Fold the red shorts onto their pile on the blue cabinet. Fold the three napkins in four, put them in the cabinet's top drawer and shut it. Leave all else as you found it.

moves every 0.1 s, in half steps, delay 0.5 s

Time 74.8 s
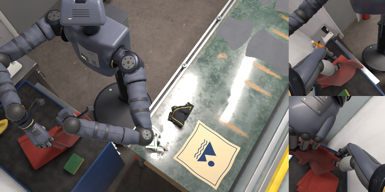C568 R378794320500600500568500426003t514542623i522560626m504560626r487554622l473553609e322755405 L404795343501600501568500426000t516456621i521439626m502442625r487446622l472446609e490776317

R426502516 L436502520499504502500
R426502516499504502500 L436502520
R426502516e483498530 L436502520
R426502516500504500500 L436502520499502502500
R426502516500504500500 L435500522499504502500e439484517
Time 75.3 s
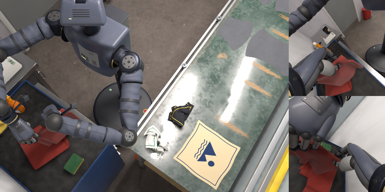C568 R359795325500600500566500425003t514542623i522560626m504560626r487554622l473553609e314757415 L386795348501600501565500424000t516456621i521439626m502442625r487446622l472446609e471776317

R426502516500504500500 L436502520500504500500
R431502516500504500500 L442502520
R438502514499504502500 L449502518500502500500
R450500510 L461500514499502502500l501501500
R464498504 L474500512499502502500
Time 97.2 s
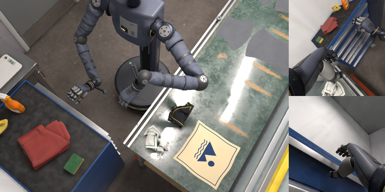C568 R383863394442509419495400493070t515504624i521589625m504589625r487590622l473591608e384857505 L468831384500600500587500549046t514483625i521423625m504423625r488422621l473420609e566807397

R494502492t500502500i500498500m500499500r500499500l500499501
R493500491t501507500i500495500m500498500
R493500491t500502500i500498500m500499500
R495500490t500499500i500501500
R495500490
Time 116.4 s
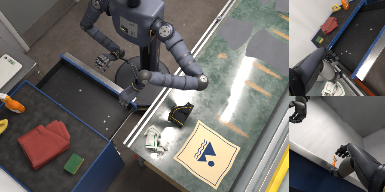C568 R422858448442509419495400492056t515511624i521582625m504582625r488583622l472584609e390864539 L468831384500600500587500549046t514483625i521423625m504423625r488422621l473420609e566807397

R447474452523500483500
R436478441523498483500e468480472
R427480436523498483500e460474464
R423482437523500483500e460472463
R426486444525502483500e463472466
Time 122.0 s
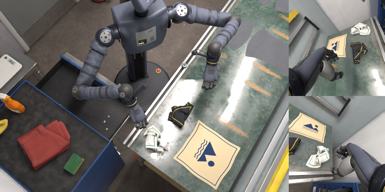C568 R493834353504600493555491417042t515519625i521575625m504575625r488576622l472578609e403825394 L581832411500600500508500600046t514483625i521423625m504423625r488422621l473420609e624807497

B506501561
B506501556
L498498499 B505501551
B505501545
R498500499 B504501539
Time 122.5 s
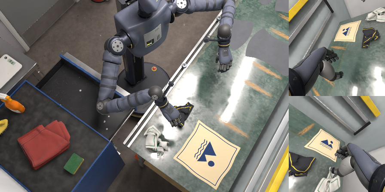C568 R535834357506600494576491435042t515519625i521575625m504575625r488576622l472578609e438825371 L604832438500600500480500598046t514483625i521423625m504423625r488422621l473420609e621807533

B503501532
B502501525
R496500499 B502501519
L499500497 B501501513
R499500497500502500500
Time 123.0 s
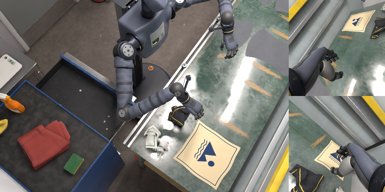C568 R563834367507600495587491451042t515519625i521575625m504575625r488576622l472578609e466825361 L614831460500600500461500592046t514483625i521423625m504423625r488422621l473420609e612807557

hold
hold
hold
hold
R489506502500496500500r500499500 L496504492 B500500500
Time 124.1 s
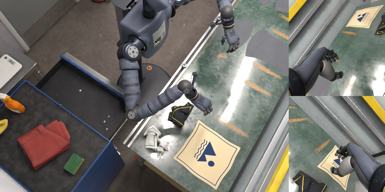C568 R571834372508600496591491458042t515519625i521575625m504575625r488576622l472578609e478825359 L617832468500600500454500589046t514483625i521423625m504423625r488422621l473420609e607808566

R446542504501476504500t500499500i500498500m500499500l500499500 L483526464500504500500t500498500i500502500r500502500l500502500
R450544504501478503500m500499500 L482524466498506499500t500494499i500503499
R454546505501478503500i500501500m499500500r500499500l500498500 L482524466498506499500t500501500i499500500r500502500l500502500
R460546505502476505500t500504500i500499500m500499500 L483522469500504500500i500500501m500501500
R465548503502476505500t500501500m500498500r500498500 L485520471500504500500i500499501l500502500
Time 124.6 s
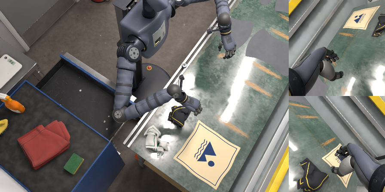C568 R557842374506600498596494474037t515522624i521574625m504574625r488575622l472576609e458822359 L613838459500600500457500590044t515483625i521424625m504424625r488423621l473421609e610813558

R472550501501476503500t500506499i500496500r500499500 L485522471500504500500t500496500i500502500m500502500r500501500
R476552502501478503500t500498500i500499500m500499500 L485522471500504500500t500499500r500501500
R480554502501484503500 L486518474500506500500t500495499i500505499
R485556501501490503500t500497501 L487518476500506500500t500501500i500501500m500501500r500501500
R489558500 L486518478498508499500
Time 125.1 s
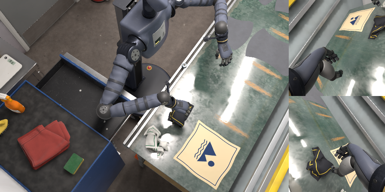C568 R544854375503600499600497496036t515522624i521573625m504573625r488573622l472575609e440813361 L608844450500600500461500592039t515479624i521426625m504425625r488426621l473423609e612818549

R491560501 L488516479498508499500i500499500l499501500
R494560500 L490514481500508500500
R496556501 L491512484500506500500
R497542501 L492508487500504500500
R497530501 L494506492500504500500
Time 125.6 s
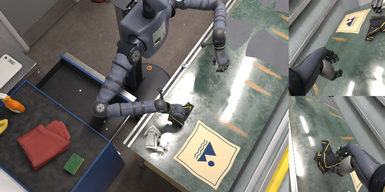C568 R538868375500600500599500513034t515523624i521571625m504571625r488572622l472574609e435811363 L604850443500600500466500594033t515476624i521430625m504427625r488427621l473425609e612822542

R500516500
hold
R500500500
hold
hold
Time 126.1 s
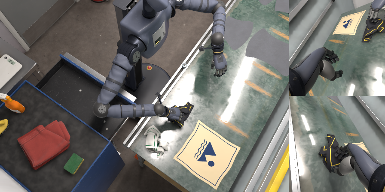C568 R536883376500600501599500514034t515523625i521571625m504571625r488572622l472574609e435816364 L601853438500600500472500596035t515478624i521429625m504428625r488427621l472426609e612825538

hold
R498502499500500494500t500499500i500501500m500501500r500501500
R496504499500502489500t500498500i500502500m500502500r500502500l500501500
R494504500500502487500
R496504501503502486500t500498500i500502500m500502500r500502500l500502500
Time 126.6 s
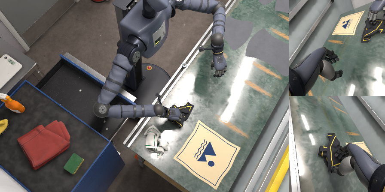C568 R536885376500600500599500514034t515523625i521571625m504571625r488572622l472574609e436817365 L601854438500600500473500596035t515478624i521429625m504428625r488427621l472426609e612825537

R496506499503502486500
R496506499501502485500t500498500i500502500m500502500r500502500l500503500
R494506500501502485500
R496504501502502488500
R498504499503502492500
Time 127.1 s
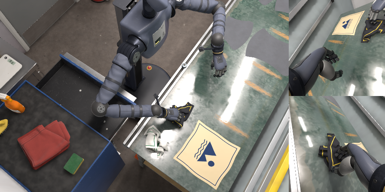C568 R535886375508600501599492513037t515521625i521573625m504573625r488574622l472575609e433815365 L601854438500600500473500596035t515478624i521429625m504428625r488427621l472426609e612825537

hold
R500500500500500500500
Rt500502500i500498500m500498500r500498500l500497500
Rt501508499i500497500r500494500l500494500
Rt501516497i499493499m500496499
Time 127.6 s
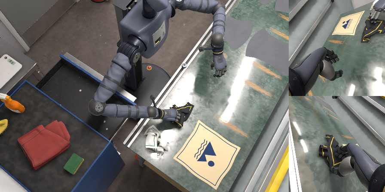C568 R535887375520598502597480510041t515519625i521575625m504575625r488576622l472578609e430811366 L601854438500600500473500596035t515478624i521429625m504428625r488427621l472426609e612825537

Rt501519496i499491499m500495499r500495500l501496500
Rt501516496i500491499m500495499r500497500l501497500
Rt501510497i500493499m500495499r500496500l500496500
Rt500504499m500496499r500495500l500495500
R500502500t500498501i500499500m500497500r500495500l500495500
Rt500498501
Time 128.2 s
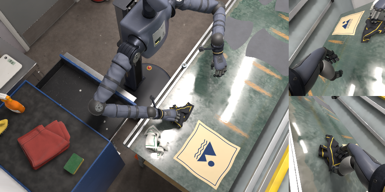C568 R535887375521598502597479510031t515526624i521572625m504573625r488571622l472573609e430811366 L601854438500600500473500596035t515478624i521429625m504428625r488427621l472426609e612825537

Rt500504499i500497499m500497500r500498500l500497500
Rt501509498i500494499m500496500r500498500
Rt502517493i500489497m501493499l500498500
Rr500498500l500498500
Rt498483505i500506502m500502501r500502500l500502500
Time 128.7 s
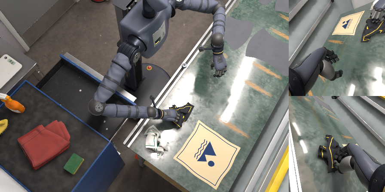C568 R535888375521598502597479510008t516541620i521562624m504566624r488565622l472567609e430811366 L601854438500600500473500596035t515478624i521429625m504428625r488427621l472426609e612825537

hold
Rt498482506i500505502m499505502
Rm500502501
hold
hold
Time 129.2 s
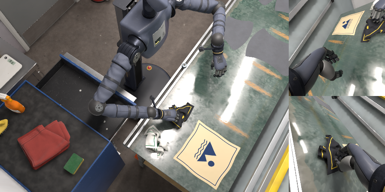C568 R535888375521598502597479510000t517549618i521558623m505559623r488562622l472563609e430812366 L601854438500600500473500596035t515478624i521429625m504428625r488427621l472426609e612825537

R500500500499500502500t500503500i500498500m500499500r500498500l500498500
Rt500506500i500495500m500495500r500495500l500495500
R500500500501500504500l500495500
R497500501499500508500t501507498i500497499m500499499r500496500l500496500
R496500501499500508500t502519493i499490496m500496498r500494500l500495500
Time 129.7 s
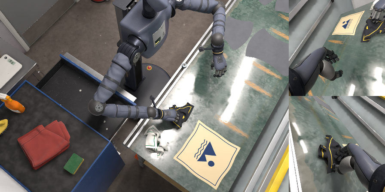C568 R535888375521598502597479510018t515530624i521563625m504564625r488564622l472566609e430812366 L601854438500600500473500596035t515478624i521429625m504428625r488427621l472426609e612825537

R494500500499500508500t503522491i499488496m500495498l500495500
R492500499499500510500t501511496i500494498m500497499r500499500l500499500
R492500499497500509500t500493502i500503501m500504501r500506500l500505500
R492500499499500508500t500481504i500510501m500510502r500512500l500507500
R492500499499500508500t500485503i500507501m500506501r500507500l500507500
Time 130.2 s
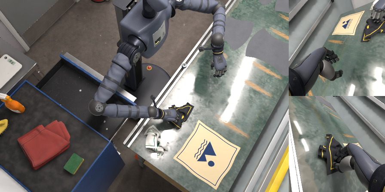C568 R534888375516599502598484510007t515537624i521558625m504560625r488559622l472561609e431812366 L601854438500600500473500596035t515478624i521429625m504428625r488427621l472426609e612825537

R490502499499500508500t500485502i500510501m500508501r500508500l500509500
R487502500500500506500t500494500i500504500m500503500r500502500l500505500
R485502501500500506500t500494500i500505500m500505500r500505500l500506500
R483504500i500503500m500503500
R482504498499500504500t500496500i500503500m500503500r500504500l501504500
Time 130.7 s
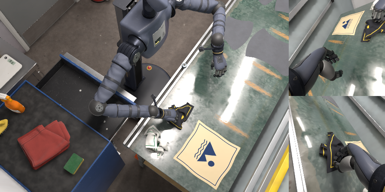C568 R532888375509600501599491510004t515540622i521558625m504560624r488561622l472562609e431812365 L601854438500600500473500596035t515478624i521429625m504428625r488427621l472426609e612825537

R480504497499500504500i500503500m500503500
R480502497499500504500
R479502499l500501500
R480502497
R482502498
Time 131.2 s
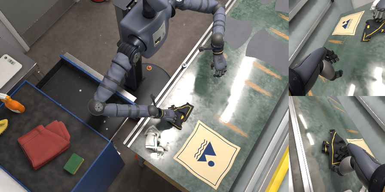C568 R528889375503600500599497510029t515525624i521569625m504569625r488569622l472571609e430810365 L601854438500600500473500596035t515478624i521429625m504428625r488427621l472426609e612825537

R482502498
R481502500
R484502498
R485500499
R487500500
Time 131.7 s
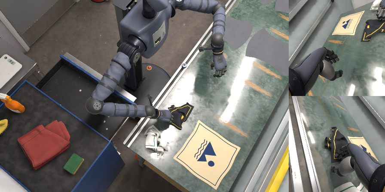C568 R523889374501600499599499510033t515523624i521571625m504571625r488571622l473573609e429804365 L601854438500600500473500596035t515478624i521429625m504428625r488427621l472426609e612825537

R490500499
hold
hold
hold
R502500501
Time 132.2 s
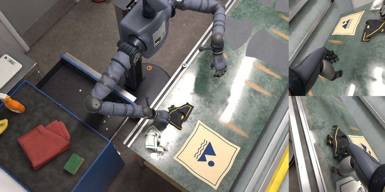C568 R518890374501600499599500510033t515523624i521571625m504571625r488571622l473573609e428798365 L601854438500600500473500596035t515478624i521429625m504428625r488427621l472426609e612825537

R504502501
R504502501
hold
R502500501
hold
R500502500
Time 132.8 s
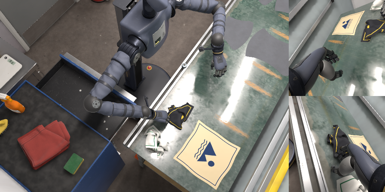C568 R517890373500600500599500510033t515523624i521571625m504571625r488571622l473573609e428797365 L601854438500600500473500596035t515478624i521429625m504428625r488427621l472426609e612825537

hold
R499502502
hold
R497502501
R492502499
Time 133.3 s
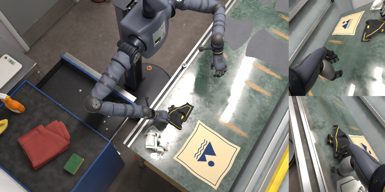C568 R518890374500600500599500510033t515523624i521571625m504571625r488571622l473573609e428798365 L601854438500600500473500596035t515478624i521429625m504428625r488427621l472426609e612825537

R486502497
R484502497
R484502497
R484502498
R484502498i500499500
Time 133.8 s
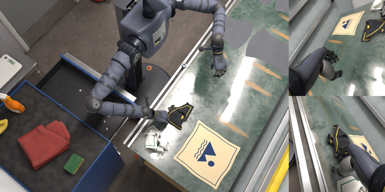C568 R517891374501600500599500510033t515523624i521571625m504571625r488571622l473573609e428798365 L601854438500600500473500596035t515478624i521429625m504428625r488427621l472426609e612825537

R484502497
R486502497
R484502497
R488502498
hold
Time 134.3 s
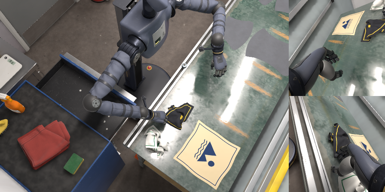C568 R514891373501600500599499510033t515523624i521571625m504571625r488571622l473573609e427794365 L601854438500600500473500596035t515478624i521429625m504428625r488427621l472426609e612825537

hold
hold
R504488501t500499501i500500501
R510476501
R516478502
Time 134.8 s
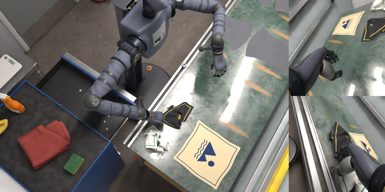C568 R510891372501600500599499510033t515523624i521571625m504571625r488571622l473573609e427789365 L601854438500600500473500596035t515478624i521429625m504428625r488427621l472426609e612825537

R521490501i500500499
R527498503
R531500502
R535500504
R537498504
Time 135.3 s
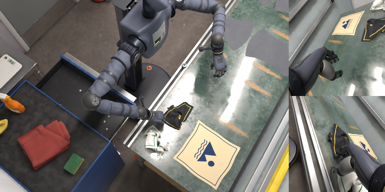C568 R511888372501600500599499510034t515522624i521571626m504571625r488571622l473573609e427788365 L601854438500600500473500596035t515478624i521429625m504428625r488427621l472426609e612825537

R525500502
hold
hold
hold
R499504502502498501500t500501499i500499500m500499500l500499500
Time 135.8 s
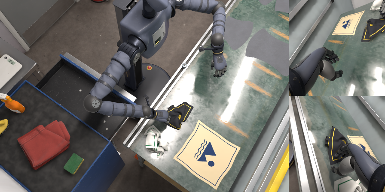C568 R519887373500600500599500510034t515522625i521571625m504571625r488571622l473573609e428796365 L601854438500600500473500596035t515478624i521429625m504428625r488427621l472426609e612825537

R501508504t500502499m500498500r500499500
R502508505499498502500t500506499m500499500
R501508504t500502500i500499500m500498500r500498500l500499500
R502508505t500507499i500497500l500499500
R501508504502498501500t500498500i500499500
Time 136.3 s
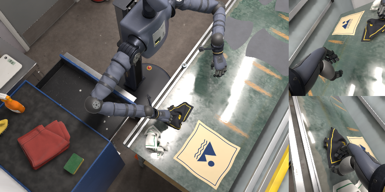C568 R521887373500600500599500510034t515522625i521571625m504571625r488571622l473573609e428800365 L601854438500600500473500596035t515478624i521429625m504428625r488427621l472426609e612825537

R501506503t500507499i500497500m500498500
Rt500496501i500501500m500500501
Rt500497501m500501500
Rm500501500
hold
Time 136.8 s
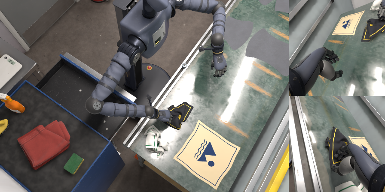C568 R522890375499600500599501512026t515528624i521569625m504569625r488569622l473572609e428803365 L601854438500600500473500596035t515478624i521429625m504428625r488427621l472426609e612825537

hold
R500502500
hold
R500504500
hold
R498504499
hold
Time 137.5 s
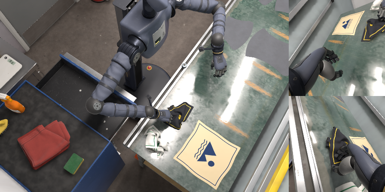C568 R522890375499600501599501513029t515525624i521569625m504569625r488569622l473572609e429804365 L601854438500600500473500596035t515478624i521429625m504428625r488427621l472426609e612825537

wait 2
R500506500m500501501
Rt500502500i500498501m500499501r500498500l500498500
Rt501510498i500497500m500499500r500495500l500495500
R498504499t501520495i500491498m500496499l500495500
Rt502523493i500489497m500494498r500496500l500495500
R497504501i500491497r500497500l500496500
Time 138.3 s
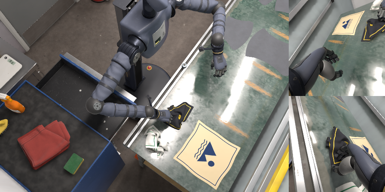C568 R522891375499600500599501513029t515525624i521569625m504569625r488569622l473572609e429805365 L601854438500600500473500596035t515478624i521429625m504428625r488427621l472426609e612825537

R499504502i500495499m500496500r500497500l500496500
R500498500t498482506i500507503m500503503r500502500l500502500
Rm500505503
Ri500507502m500506503l500504500
Rm500505502
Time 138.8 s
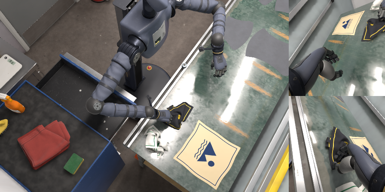C568 R522891375499600500599501513007t516541621i521561624m504564624r488564622l472567609e429805365 L601854438500600500473500596035t515478624i521429625m504428625r488427621l472426609e612825537

Rm500505501
Rt500506500i500495500m500497501r500494500l500495500
R500500500i500495500m500495500
R500496500t500504500r500496500
R500494500t501510497i500494498m500497499r500495500l500494500
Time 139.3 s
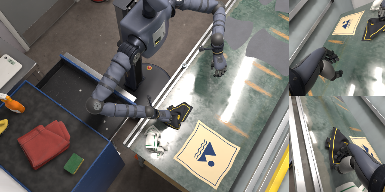C568 R522891375499600500599501513018t515531624i521564625m504564625r488565622l472567609e429805365 L601854438500600500473500596035t515478624i521429625m504428625r488427621l472426609e612825537

R500494500t501514495i500492497m500497498r500496500
R500494500t501509497i500496499m500499499r500498500l500498500
Rt500493501i500505501m500504500r500505500l500505500
R500498500t499484503i500510502m500507501r500509500l500507500
R500498500501500498500i500508501l500507500
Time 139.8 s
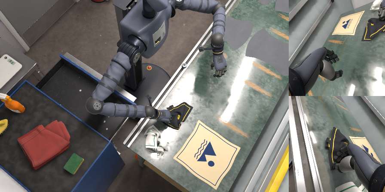C568 R522890375499600501599501513011t515535624i521561625m504561625r488560622l472563609e429804365 L601854438500600500473500596035t515478624i521429625m504428625r488427621l472426609e612825537

R500498500499500496500t499488502i500508501m500506501r500507500l500508500
R499500502t500494500i500504500l500505500
R499500502499500496500t500494500i500506500m500506500r500506500l500507500
Rt500497500i500503500m500503500r500503500l500503500
R500500500501500498500t500495500i500505500m500505500r500505500l500505500
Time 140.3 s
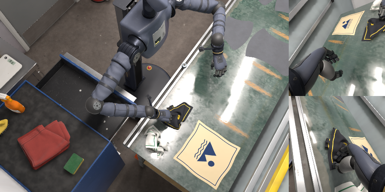C568 R522889375499600501599501513010t516537623i521560625m504562625r488561622l472563610e429803365 L601854438500600500473500596035t515478624i521429625m504428625r488427621l472426609e612825537

R500502500501500498500m500503500
R499508502
R499512502
hold
hold
